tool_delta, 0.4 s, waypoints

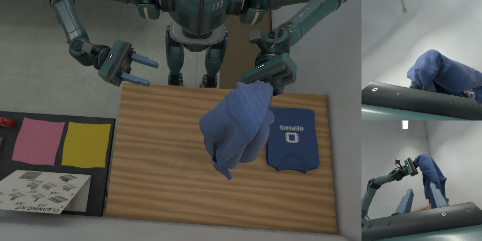R -88 520 242, 91 -15 -38, -38 -2 -92, 45. L 147 417 115, -40 -30 -87, -57 82 -3, 6. Base. Camera 2018, -1 98 22, 100 1 0

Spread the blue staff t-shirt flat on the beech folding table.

R500500500 L501499499500500500499 B500500500
